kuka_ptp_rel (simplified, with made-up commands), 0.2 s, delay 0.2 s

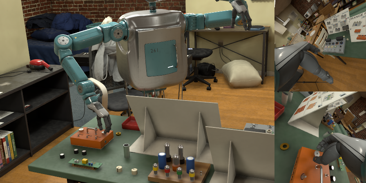R joints -1 87 -36 102 70 -14 6, 370 -456 76, 0 0 -100, 96 29 0, 30, tips 15 25 125, 24 69 125, 6 69 125. L joints 94 66 -46 119 82 -105 47, 415 315 493, 0 0 -100, -100 0 0, 96, tips 15 12 123, 21 -106 124, 4 -106 125. Torso joints 389. Base. Camera 1996 -953 807, -88 37 -31, 41 91 -6

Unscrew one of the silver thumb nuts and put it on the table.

R: PTP_REL {A1 -5.34, A2 -1.24, A3 5.90, A4 2.93, A5 -13.76, A6 -6.69, A7 18.88}
R: GRIP(30.2)
